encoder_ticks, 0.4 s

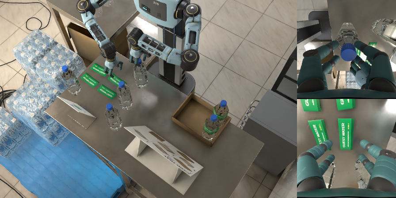R joints 72 28 -91 97 73 -83 -107, 443 -69 121, 0 0 -100, -100 5 0, 55, tips 18 -36 131, 19 36 131, -19 36 131, -19 -36 131. L joints 82 36 -80 121 -93 98 84, 366 78 260, 0 1 -100, 100 -1 0, 31, tips 19 23 131, 19 -24 131, -19 -23 131, -19 24 131. Torso joints 842. Base. Camera 1164 836 1840, -35 -31 -88, -59 80 -5
2867,2371,1011,3152,2877,1109,831,55,18,-36,131,19,36,131,-19,36,131,-19,-36,131,2978,2457,1139,3430,990,3167,3003,31,19,23,131,19,-24,131,-19,-23,131,-19,24,131,842,0,0,2048

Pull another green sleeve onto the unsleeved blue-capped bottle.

2866,2370,1010,3151,2875,1110,831,56,18,-36,131,19,36,131,-19,36,131,-19,-36,131,3015,2449,1174,3422,1043,3200,3009,30,19,23,131,19,-24,131,-19,-23,131,-19,24,131,844,0,0,2048
